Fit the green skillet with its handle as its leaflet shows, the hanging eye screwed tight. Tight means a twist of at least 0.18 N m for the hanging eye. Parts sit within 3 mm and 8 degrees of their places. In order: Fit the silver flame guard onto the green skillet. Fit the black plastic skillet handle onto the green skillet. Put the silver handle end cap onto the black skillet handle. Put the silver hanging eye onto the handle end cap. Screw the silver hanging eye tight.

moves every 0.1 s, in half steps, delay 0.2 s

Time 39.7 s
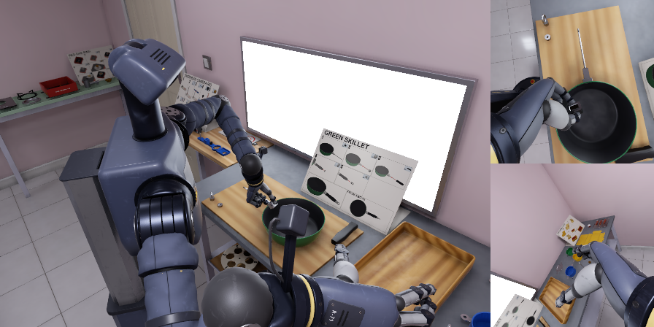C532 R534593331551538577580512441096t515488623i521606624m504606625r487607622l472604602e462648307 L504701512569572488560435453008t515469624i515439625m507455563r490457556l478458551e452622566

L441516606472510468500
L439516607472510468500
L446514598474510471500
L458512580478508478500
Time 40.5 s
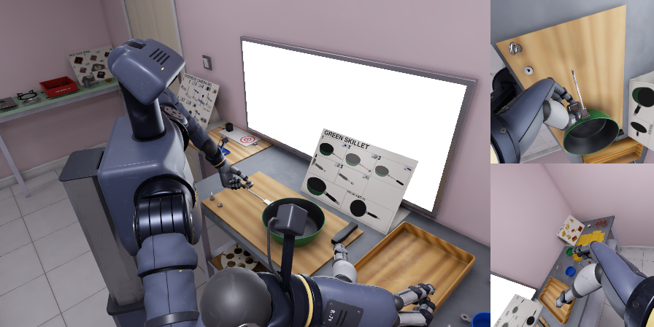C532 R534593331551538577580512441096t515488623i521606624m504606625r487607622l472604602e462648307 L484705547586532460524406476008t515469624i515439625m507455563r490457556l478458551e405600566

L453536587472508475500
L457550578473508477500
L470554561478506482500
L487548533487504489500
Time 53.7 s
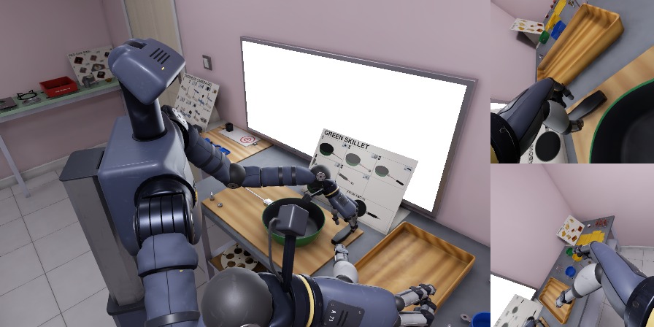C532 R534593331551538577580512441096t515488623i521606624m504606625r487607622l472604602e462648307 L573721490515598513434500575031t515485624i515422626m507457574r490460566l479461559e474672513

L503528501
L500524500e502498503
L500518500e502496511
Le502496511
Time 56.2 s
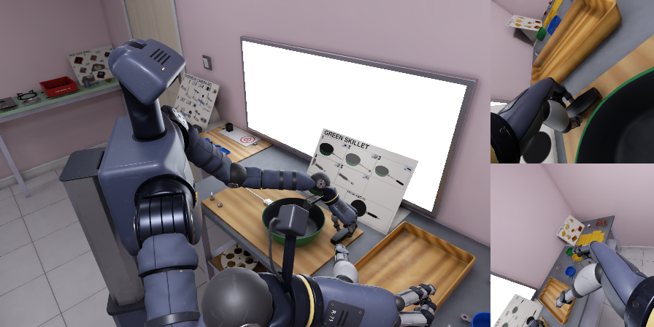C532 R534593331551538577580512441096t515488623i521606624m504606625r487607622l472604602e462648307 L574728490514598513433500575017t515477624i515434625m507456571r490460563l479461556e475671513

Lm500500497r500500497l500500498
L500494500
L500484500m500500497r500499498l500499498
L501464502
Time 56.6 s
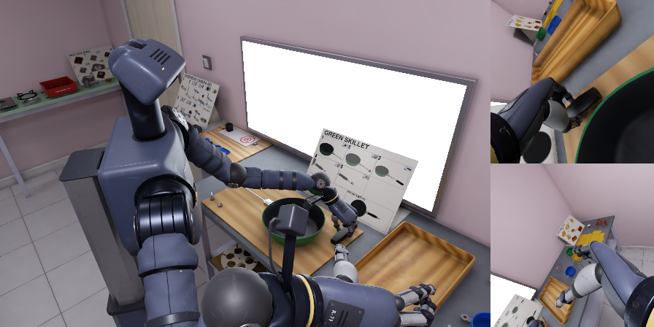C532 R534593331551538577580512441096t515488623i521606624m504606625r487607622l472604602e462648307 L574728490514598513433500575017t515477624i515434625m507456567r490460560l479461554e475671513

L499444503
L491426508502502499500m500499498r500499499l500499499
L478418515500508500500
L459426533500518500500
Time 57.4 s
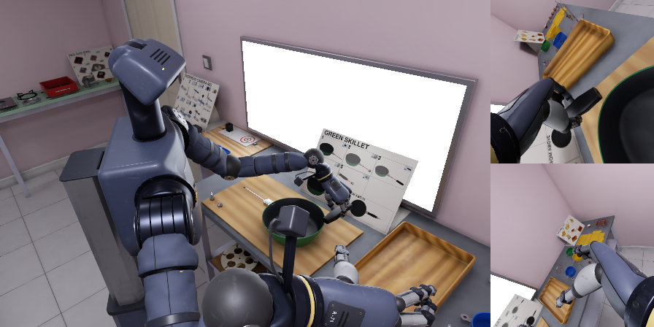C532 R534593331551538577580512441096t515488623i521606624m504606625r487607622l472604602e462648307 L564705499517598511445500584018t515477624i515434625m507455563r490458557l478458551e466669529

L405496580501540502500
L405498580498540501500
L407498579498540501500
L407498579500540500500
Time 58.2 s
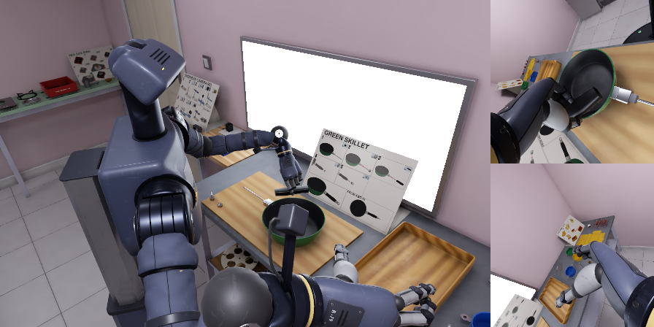C532 R534593331551538577580512441096t515488623i521606624m504606625r487607622l472604602e462648307 L524702531521598500500500600018t515477624i515434625m507455563r490458556l478458551e439657553

L407510579500540500500
L407510579501540502500
L408512581499540503500
L408512581498540501500
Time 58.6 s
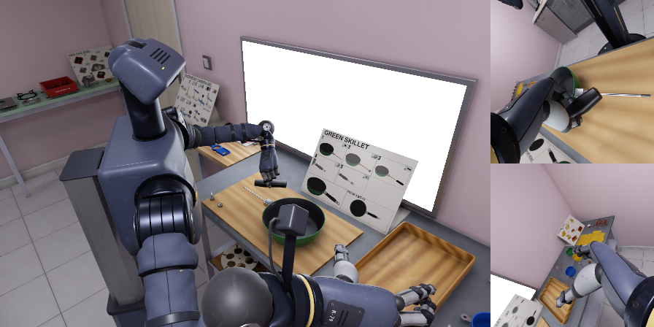C532 R534593331551538577580512441096t515488623i521606624m504606625r487607622l472604602e462648307 L506704546521598495526499597018t515477624i515434625m507455563r490458556l478458551e431651557

L409512578500540500500e470448524
L407514579501538502500e474446522
L408518576501538502500
L419530568500536500500
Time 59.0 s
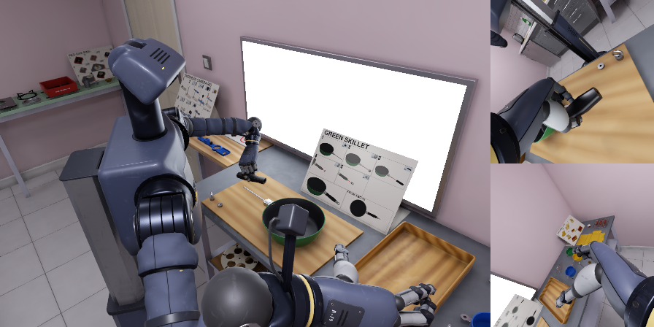C532 R534593331551538577580512441096t515488623i521606624m504606625r487607622l472604602e462648307 L484707565518598488557500582018t515477624i515434625m507455563r490458556l478458551e422639564

L432538558500532500500
L454538536501524502500
L477534516501514502500
L496524500
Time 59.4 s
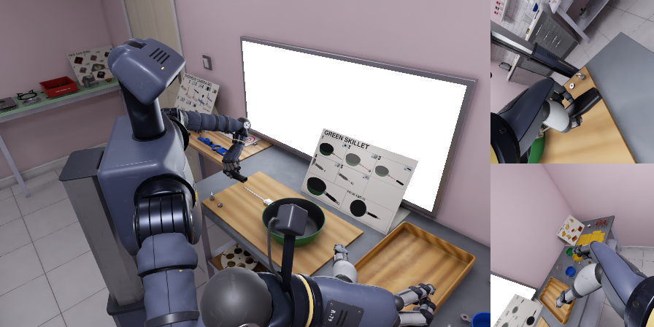C532 R534593331551538577580512441096t515488623i521606624m504606625r487607622l472604602e462648307 L467713578514598484575500566018t515477624i515434625m507455563r490458556l478458551e420636565

L503512494502502499500
hold
hold
hold
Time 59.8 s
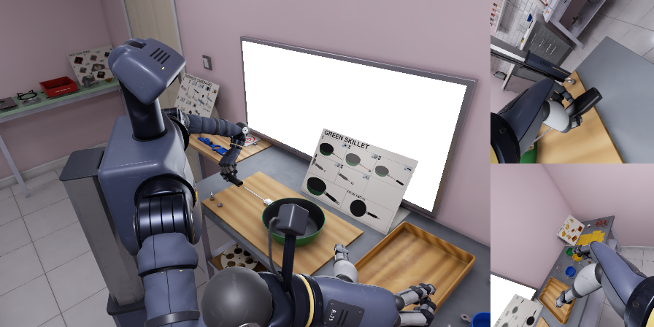C532 R534593331551538577580512441096t515488623i521606624m504606625r487607622l472604602e462648307 L466717579513598484578500563018t515477624i515434625m507455563r490458556l478458551e421638564

hold
hold
L504500495501500502500
L507500492
L512500484501500502500
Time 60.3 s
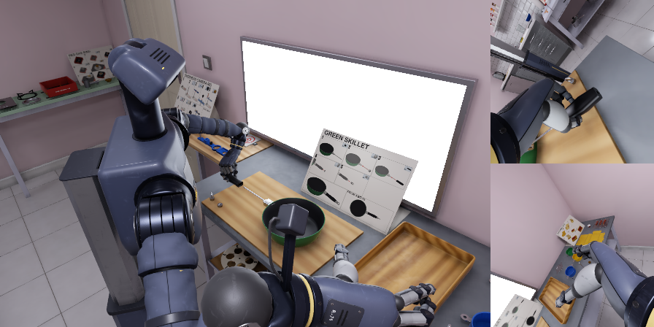C532 R534593331551538577580512441096t515488623i521606624m504606625r487607622l472604602e462648307 L466718578513598484578500563018t515477624i515434625m507455563r490458556l478458551e421638564

L518500478
L522500471501500502500
L527500466
L533498460
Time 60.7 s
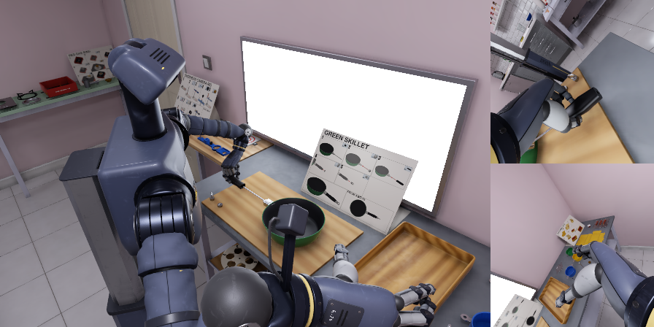C532 R534593331551538577580512441096t515488623i521606624m504606625r487607622l472604602e462648307 L469718575512598485578500563018t515477624i515434625m507455563r490458556l478458551e422639563

L536500454
L538500453
L538498453
L539498452e519508496
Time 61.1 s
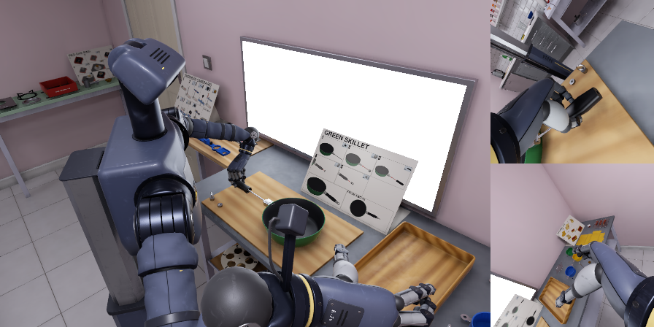C532 R534593331551538577580512441096t515488623i521606624m504606625r487607622l472604602e462648307 L476718566512598485578500562018t515477624i515434625m507455563r490458556l478458551e424643562

L538500450
L538500453
L534500455
L530500460
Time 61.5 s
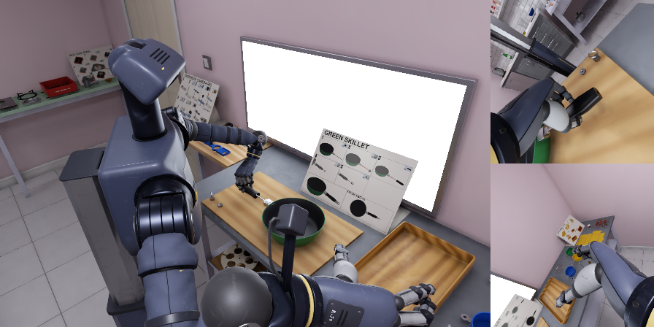C532 R534593331551538577580512441096t515488623i521606624m504606625r487607622l472604602e462648307 L486718554512598485578500562018t515477624i515434625m507455563r490458556l478458551e430647560

L527500466
L520500475
L515500482e511500498
L509500488t500485496r500499499e508494502
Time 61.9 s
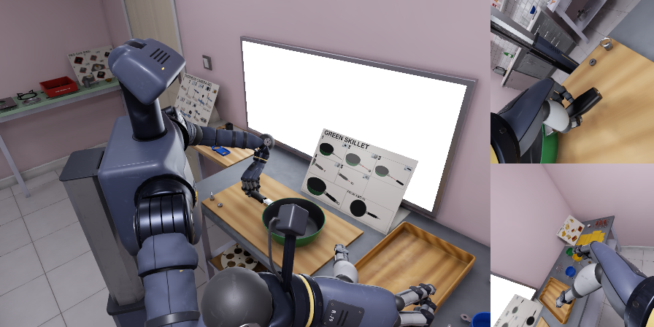C532 R534593331551538577580512441096t515488623i521606624m504606625r487607622l472604602e462648307 L491718547512598485578500563018t515477624i515434625m507455563r490458556l478458551e433650558

L506500494e505492504
hold
hold
hold
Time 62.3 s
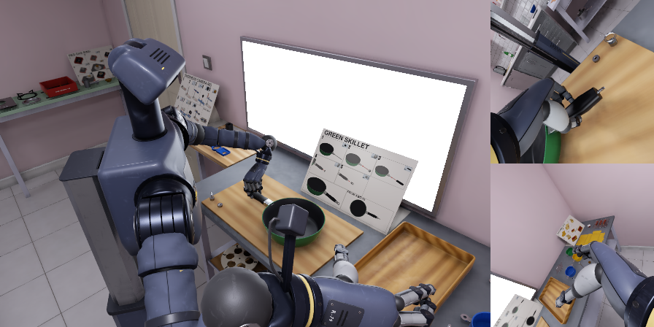C532 R534593331551538577580512441096t515488623i521606624m504606625r487607622l472604602e462648307 L493718545512598485578500563017t514477624i515433625m507455563r490457556l478458551e435649559

Lt501487497i502511497
Lt500497500i500499501m500500502r500500501
Lt500515502i499480502m500501505r500501502l500501501
Lt500528501i499470500m499501509r500502506l500500503
Lt500532499i500466497m499501509r500503506l501502506
Lt501522497r500501507l501502507
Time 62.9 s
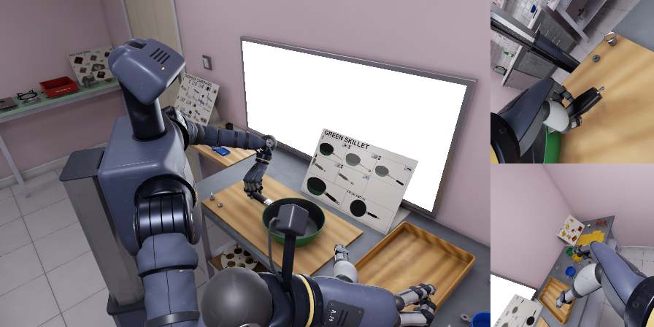C532 R534593331551538577580512441096t515488623i521606624m504606625r487607622l472604602e462648307 L493718545512598485578500563022t514478625i515429627m507456565r490458556l478458551e435649559

Lt501512497m500500503
Lr500499503l500501503
Lr500500502
L500498500t500491501i500510501
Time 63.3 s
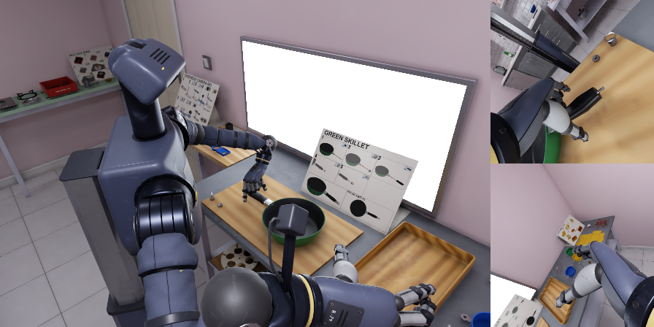C532 R534593331551538577580512441096t515488623i521606624m504606625r487607622l472604602e462648307 L493718545512598485578500563070t515511623i515395624m506457574r490460565l479460558e435649559

L500492500t500484501i500517499
L498484501t499484498i500516497
L497474502t499488492i500514487
L489466504500504500500t500487484i501512484
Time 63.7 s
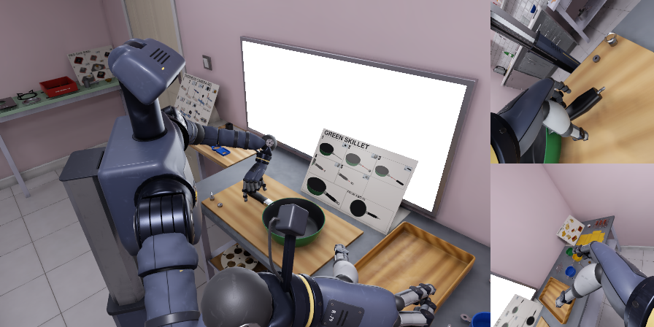C532 R534593331551538577580512441096t515488623i521606624m504606625r487607622l472604602e462648307 L493717545512598485578500563053t515501624i515409624m506457574r490460566l478461559e435648559

L472466504500512500500t501490485i501510487
L452476505501522502500t502488489i502509494
L430494503502534503500t500497498i500501500
L414510503500542504500t501489497i502509497m500500498r500500498l501500499
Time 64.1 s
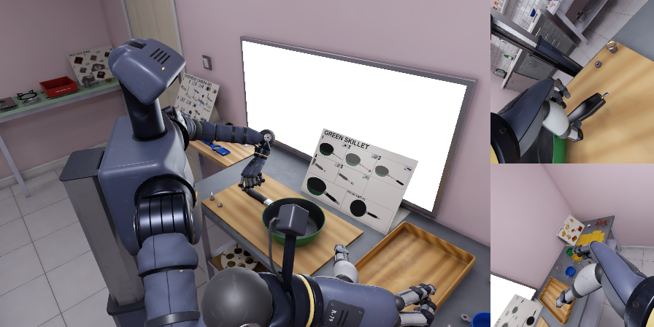C532 R534593331551538577580512441096t515488623i521606624m504606625r487607622l472604602e462648307 L489710546511598485582500558030t516485609i516424608m506457574r490460566l478461559e430643562

L405526504500546504500t500498499i500503499m500499500r500500499l501500500
L404538502500546504500t501490496i502511496m500500498r500500498l500500499
L413548502502542503500t500501501i499498502m500500502r500500501l500500501
L427552501502536503500t500498500i500503500m500501500r500500501l500500501
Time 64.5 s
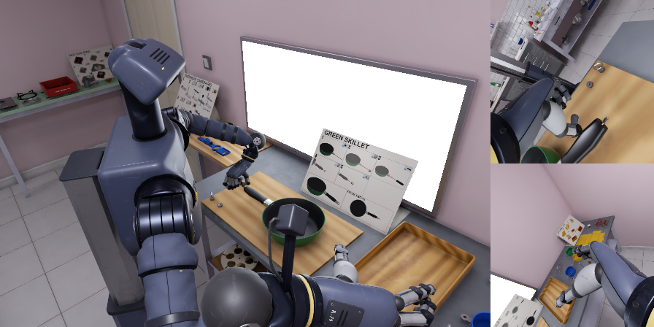C532 R534593331551538577580512441096t515488623i521606624m504606625r487607622l472604602e462648307 L470714546503599483596502529019t517477606i517431606m506456573r490460565l479461559e422634565

L444548500501528502500t500503501i499495502m500500502
L463540500501518502500
L481528499501510502500
L493516500t500501501
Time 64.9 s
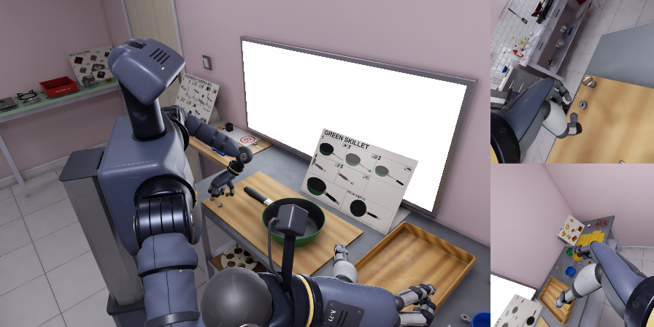C532 R534593331551538577580512441096t515488623i521606624m504606625r487607622l472604602e462648307 L456723546498599484600503507016t517475606i517433607m506457574r490460566l479461559e419633566

L498506501
hold
hold
hold
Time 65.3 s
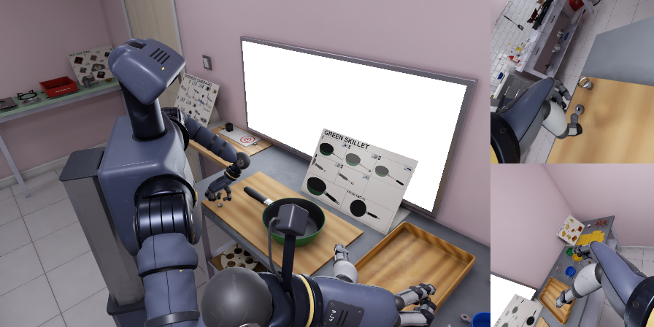C532 R534593331551538577580512441096t515488623i521606624m504606625r487607622l472604602e462648307 L453727547496599485600504502019t517477607i517429607m506457575r490460566l479461559e419635565

hold
L502508499
L501516497
L500524496499500498500
L499528498
L499524498
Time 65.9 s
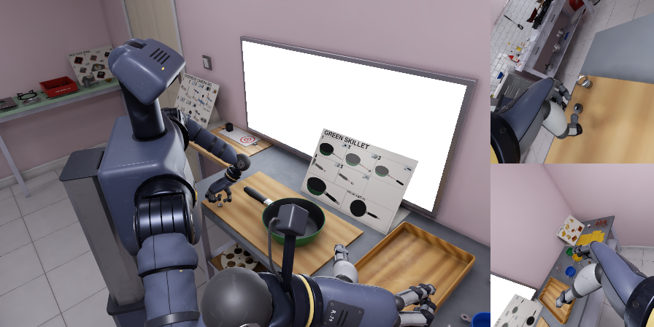C532 R534593331551538577580512441096t515488623i521606624m504606625r487607622l472604602e462648307 L454729546497599484600504502019t517477607i517429607m506457575r490460566l479461559e419637564

L500516500
hold
hold
hold
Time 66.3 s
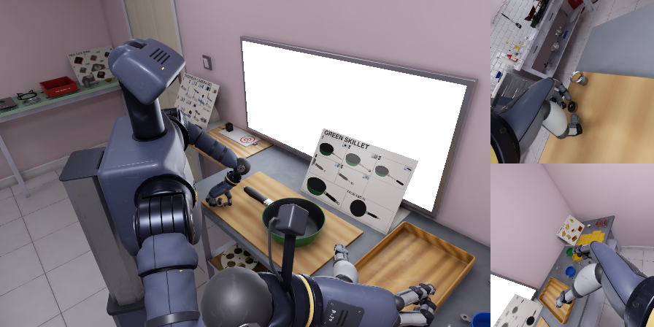C532 R534593331551538577580512441096t515488623i521606624m504606625r487607622l472604602e462648307 L454734546497599484600503502019t517477606i517429607m506457575r490460566l479461559e419640563

Lt501495500i501505500
hold
hold
Li500505500
hold
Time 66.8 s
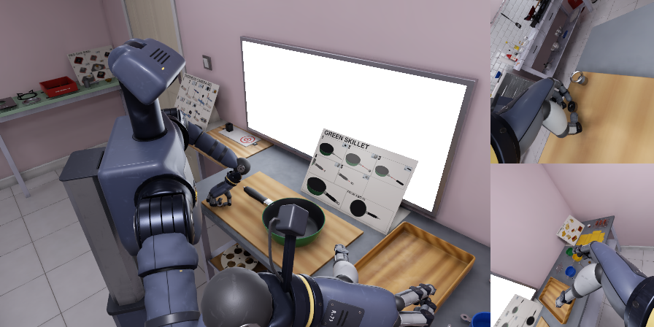C532 R534593331551538577580512441096t515488623i521606624m504606625r487607622l472604602e462648307 L454734546497599484600503502014t517474606i518433607m506457575r490460566l479461559e419640563

Lt500498500i500505500
Lt500497500i500505500
Lt500500499i500501500
Lt500498499i500502499m500500498r500500499l500500499
L502502499t501497498i501504498m500500497r500500497l501500497
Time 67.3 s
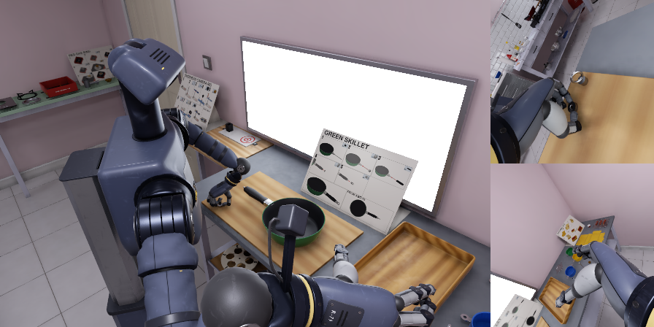C532 R534593331551538577580512441096t515488623i521606624m504606625r487607622l472604602e462648307 L453734546497599484600503502010t517472607i518438608m506457574r490460566l479461559e419640563

Lm500500497
Lt500496499i501506498m500500497r500500497
Lm500500497r500500497l501500497
Lm500500497
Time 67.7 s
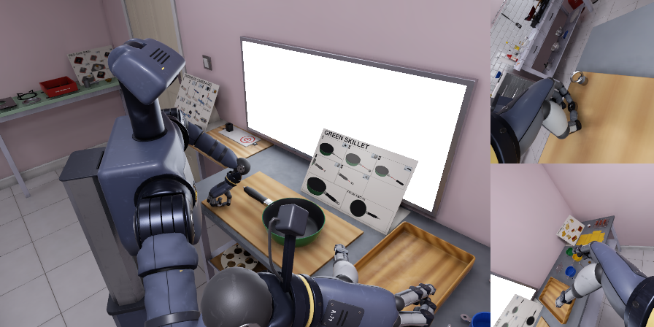C532 R534593331551538577580512441096t515488623i521606624m504606625r487607622l472604602e462648307 L453734546497599484600503502009t518471606i518437608m506457571r490460563l479461557e419640563

Lm500500497r500500497
L500498500m500500497r500500497l500500498
L500492500
L500484500501496502500m500500497r500499497l500499498
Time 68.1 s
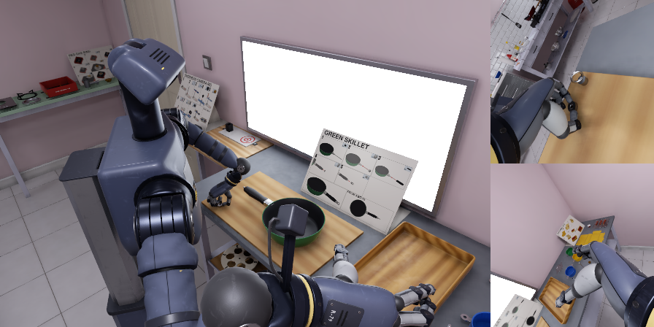C532 R534593331551538577580512441096t515488623i521606624m504606625r487607622l472604602e462648307 L453734546497599484600503503008t518470606i518437608m506457568r490460561l480461554e419640563

L501474502504490502500
L505468504509478499500
L507470505514464501500m500499498r499499499l500499499
L508474507520450502500
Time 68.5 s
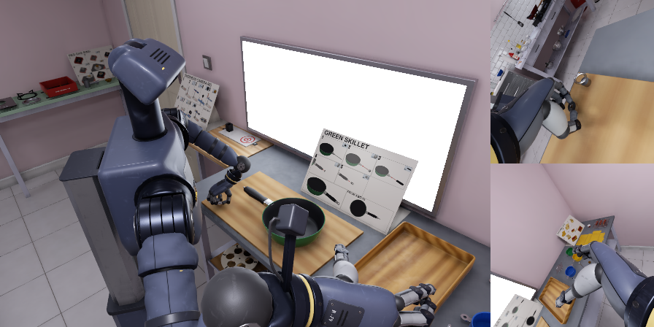C532 R534593331551538577580512441096t515488623i521606624m504606625r487607622l472604602e462648307 L454729546497599486600504508009t518470607i518438608m506456565r490459557l479460552e419636564

L511478507523442503500
L514480508525438507500r500498499l500499499
L515482510524436509500
L515482510523434512500
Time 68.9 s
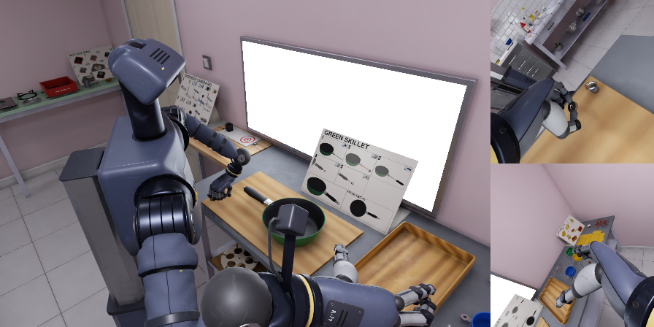C532 R534593331551538577580512441096t515488623i521606624m504606625r487607622l472604602e462648307 L456725548499600499592502540009t518470607i518438608m506455563r490459557l479459551e418633566

L515482510520434514500
L518482511519436517500
L519482512516436521500e502512496
L519482512515436522500e502514496
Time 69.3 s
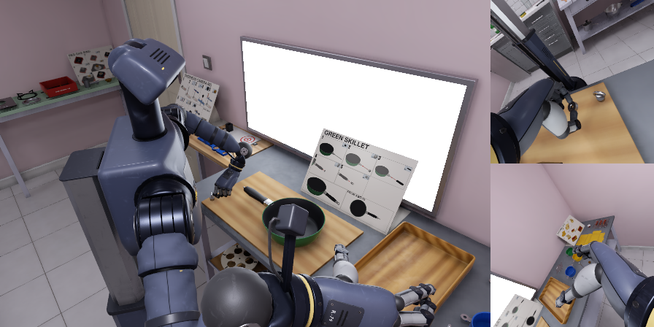C532 R534593331551538577580512441096t515488623i521606624m504606625r487607622l472604602e462648307 L459720551484598513558498582009t518470607i518438608m506455563r490457556l478458550e419632566

L517484513512436521500
L517482513509436523500
L516482516505436525500
L516484516503436526500
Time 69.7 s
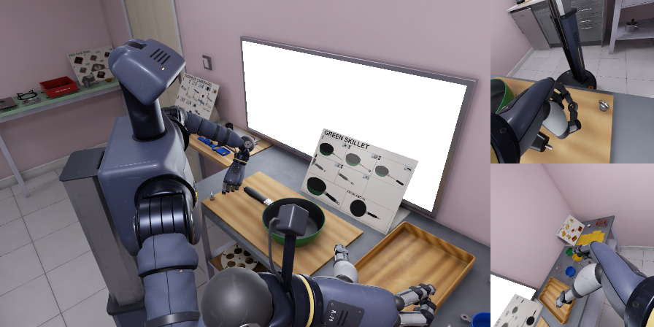C532 R534593331551538577580512441096t515488623i521606624m504606625r487607622l472604602e462648306 L462716553463592510514495599009t518470607i518438608m506455563r490457556l478458550e420634565

L516486516501436525500
L514488517496438525500
L514492520493438525500
L514496520491436524500
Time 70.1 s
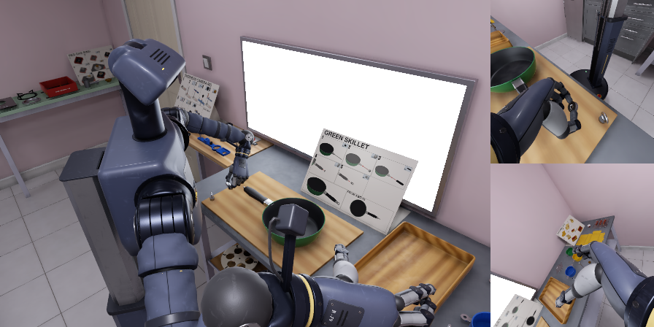C532 R534593331551538577580512441096t515488623i521606624m504606625r487607622l472604602e462648306 L464713556447584492473492596009t518470607i518438608m506455563r490457556l478458550e421635565

L511498519488436523500
L508498518484436521500
L509500520483436519500
L507502519482436517500
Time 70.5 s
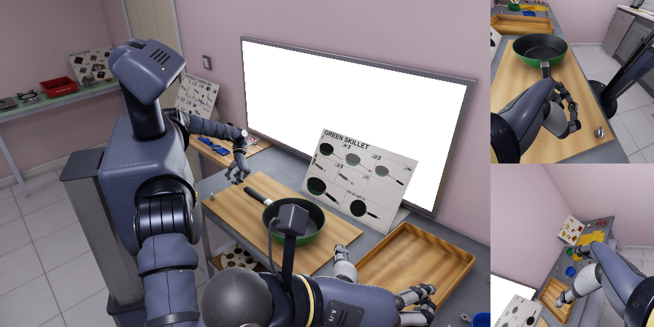C532 R534593331551538577580512441096t515488623i521606624m504606625r487607622l472604602e462648306 L468711559446571455429490569009t518470607i518438608m506455563r490457556l478458550e421638564

L506504518480436514500e473516490
L506508518476436511500
L505512516475436510500
L505516516475438505500
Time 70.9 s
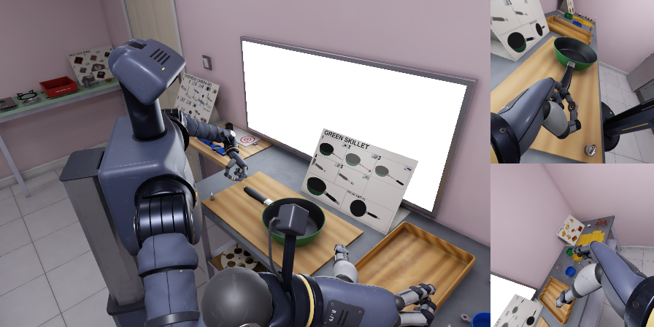C532 R534593331551538577580512441096t515488623i521606624m504606625r487607622l472604602e462648307 L470711562468556424406487530009t518470607i518438608m506455563r490457556l478458550e416641562

L503520512476438502500
L504522511474436499500
L503524510475436496500
L502524508475436493500
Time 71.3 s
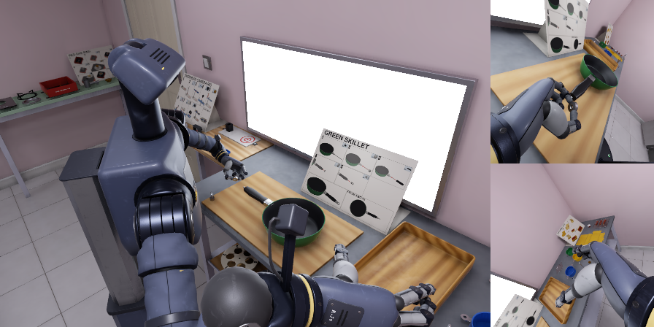C532 R534593331551538577580512441096t515488623i521606624m504606625r487607622l472604602e462648307 L472713564501541409401485492009t518470607i518438608m506455563r490457556l478458550e410644559

L503524505477440492500
L507522500482450492500
L510518494487462494500
L511514491493476495500
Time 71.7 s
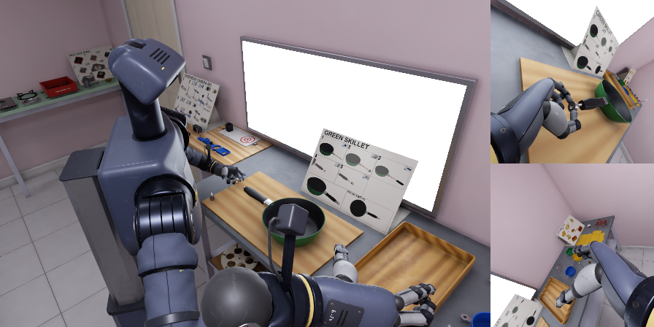C532 R534593331551538577580512441096t515488623i521606624m504606625r487607622l472604602e462648307 L475718567549521416417483447009t518470607i518438608m506455563r490457556l478458550e396652548

L508510491496488498500
L508504493
hold
hold
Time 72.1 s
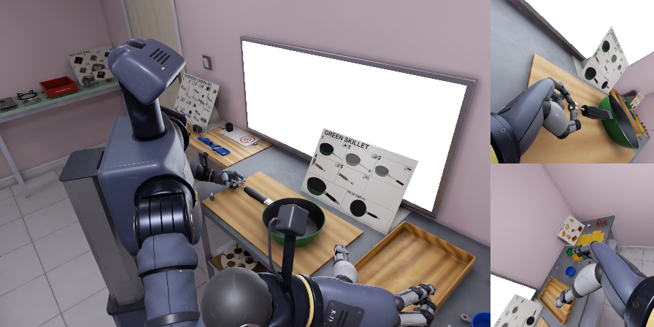C532 R534593331551538577580512441096t515488623i521606624m504606625r487607622l472604602e462648307 L477720565562516423425483436009t518470607i518438608m506455563r490457556l478458550e394655544

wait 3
L502500496
L505500493
L507500489501502502500
L510500485
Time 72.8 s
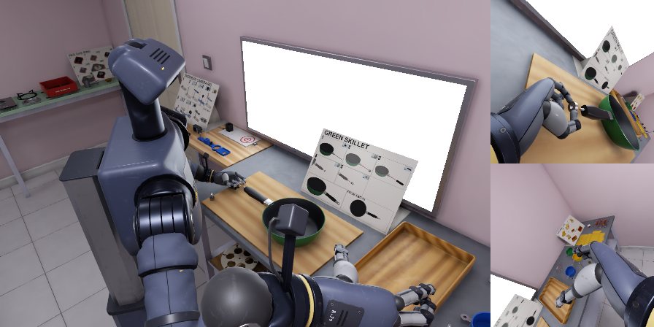C532 R534593331551538577580512441096t515488623i521606624m504606625r487607622l472604602e462648307 L478721565562516423425483436009t518470607i518438608m506455563r490457556l478458550e393655544

L511500482500502500500
L511500482
L513500483
L513500486
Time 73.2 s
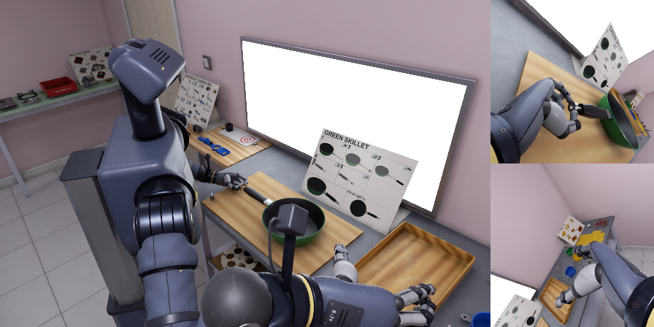C532 R534593331551538577580512441096t515488623i521606624m504606625r487607622l472604602e462648307 L480721561561516423425483437009t518470607i518438608m506455563r490457556l478458550e393655544

L511500487e498506492
L509500488
L507500492
L504500495
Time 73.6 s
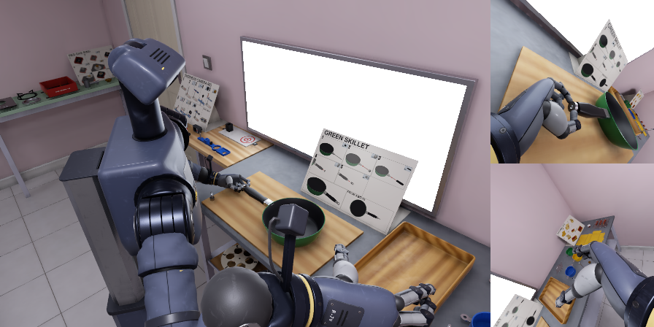C532 R534593331551538577580512441096t515488623i521606624m504606625r487607622l472604602e462648307 L483721558561516423425483437009t518470607i518438608m506455563r490457556l478458550e393656543

hold
hold
hold
Lt500498499i501503499
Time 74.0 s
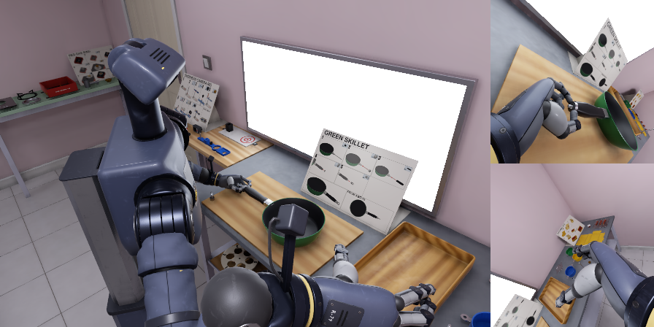C532 R534593331551538577580512441096t515488623i521606624m504606625r487607622l472604602e462648307 L484721557561516423425483437009t518470607i518438608m506455563r490457556l478458550e393656543

Lt500501500i500501500
Lt500502500i500499500
Lt500503500i500497500
Lt500504500i500496500
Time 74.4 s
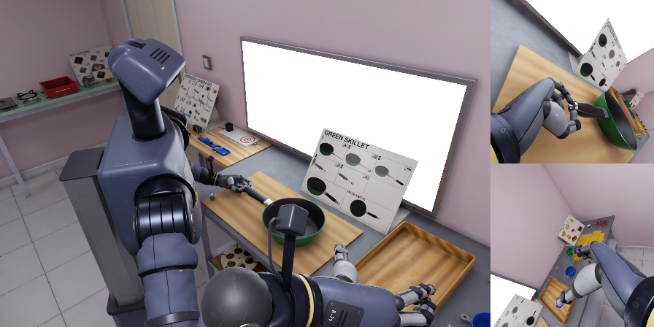C532 R534593331551538577580512441096t515488623i521606624m504606625r487607622l472604602e462648307 L484721557561516423425483437011t518471607i518437608m506455563r490457556l478458550e393656543

Lt499507500i499492500m500501503r500501502l500501501
Lt499504500i499494500m500500506r500503503l500502505
Li499496499m500500506r500502506l500501504
Lm500500506r500501504l501502504
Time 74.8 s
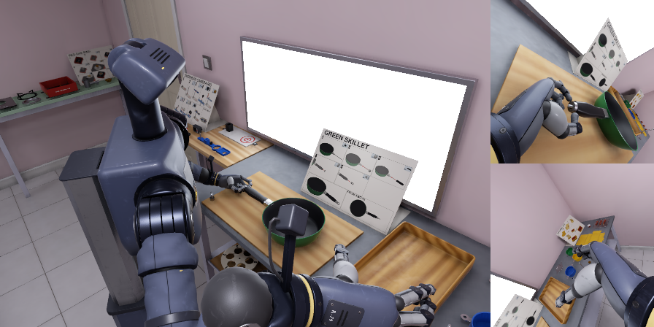C532 R534593331551538577580512441096t515488623i521606624m504606625r487607622l472604602e462648307 L484721557561516423425483437020t517478607i517430608m506456566r490458557l478459552e393656543

Lm500500505l501501504
L498498501m500501504r500499504l501501504
L498496504m500500503l500500504
L493492508r500500502l500500502
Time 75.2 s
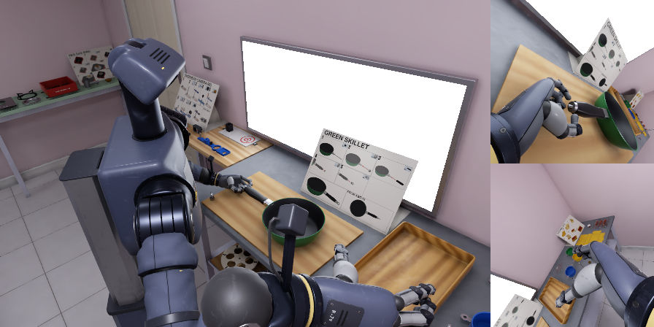C532 R534593331551538577580512441096t515488623i521606624m504606625r487607622l472604602e462648307 L484721557561516423425483437020t517478607i517429607m506456573r490459562l479461557e392656543

L489486513r500500502
L488484516r500501501
L488482516
L487486514
